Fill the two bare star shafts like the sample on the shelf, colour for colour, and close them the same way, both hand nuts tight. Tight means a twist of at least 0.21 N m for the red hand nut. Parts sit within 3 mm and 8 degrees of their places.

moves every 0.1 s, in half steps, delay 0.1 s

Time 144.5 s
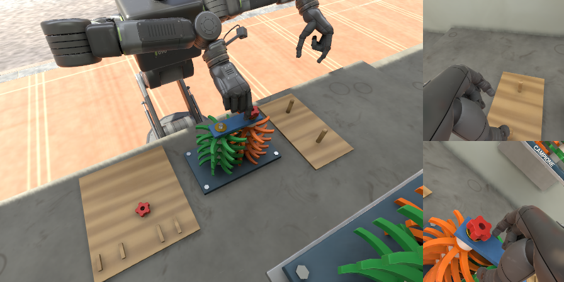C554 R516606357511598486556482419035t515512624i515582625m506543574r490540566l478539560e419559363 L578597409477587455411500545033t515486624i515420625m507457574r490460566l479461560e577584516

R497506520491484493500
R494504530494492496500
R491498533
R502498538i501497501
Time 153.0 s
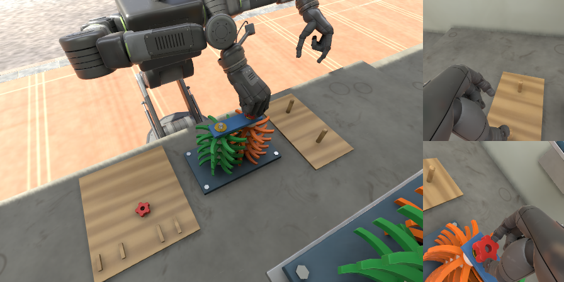C554 R525605355500600501578500437010t512528623i516564625m507543567r491540560l479540554e427565363 L578597409477587455411500545033t515486624i515420625m507457574r490460566l479461560e577583516

R494496502500540500500i508461479m500500497r499501498l500501498
R495496504500548500500
R495496504500552500500
R495496504500552500500t510536484m500502499r500501499l500501499
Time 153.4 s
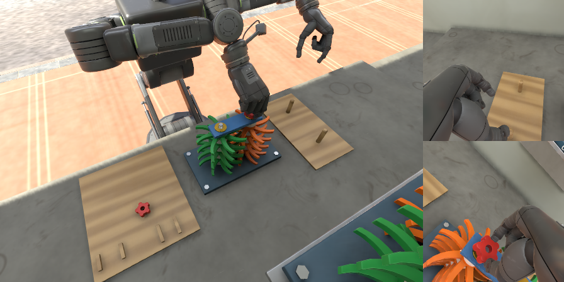C554 R525605355500600501557500418010t510529623i516564625m507543563r490541557l479541552e430562366 L578597409477587455411500545033t515486624i515420625m507457574r490460566l479461560e577583516

R495496504498548501500
R495496504498530501500
R494496502500512500500t511536484r500502499
hold
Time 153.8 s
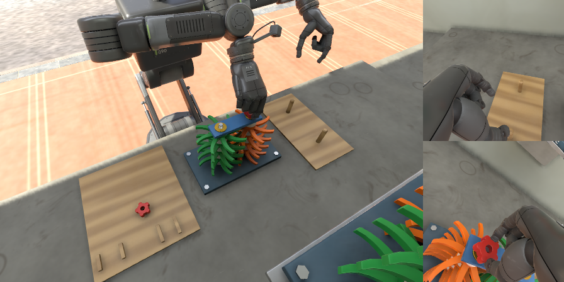C554 R525605356501600500533500406011t510529623i516564625m507545563r490542557l478542551e436560370 L578597409477587455411500545033t515486624i515420625m507457574r490460566l479461560e577583516

hold
R497496503500520500500
R495496504501538502500
R496496506501546502500
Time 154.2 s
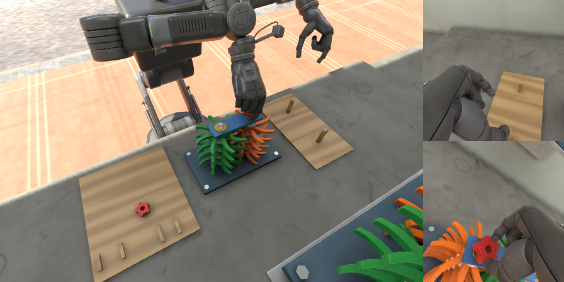C554 R525605356501600500524500403011t510529623i516564625m507545563r490543556l478542551e438559371 L578597409477587455411500545033t515486624i515420625m507457574r490460566l479461560e577583516

R496496506500548500500
R496496506500548500500t512536484
R496496506500548500500
R496496506500548500500
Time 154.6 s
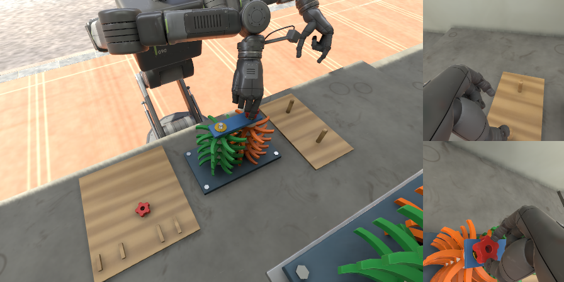C554 R525605356500600500490500400011t510529623i516564625m507545563r490543556l478542551e446559376 L578597409477587455411500545033t515486624i515420625m507457574r490460566l479461560e577583516

R498496505500548500500
R498496505500548500500
R498496505500546500500
R498498505500528500500
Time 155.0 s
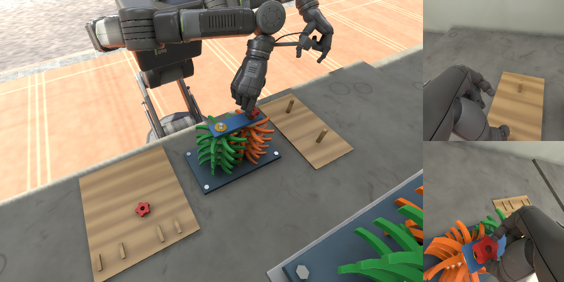C554 R525605356501600500457500410011t510529623i516564625m507545563r490543556l478542551e455561382 L578597409477587455411500545033t515486624i515420625m507457574r490460566l479461560e577583516

Rt513536483i507462480
hold
R497496503503502501500
hold
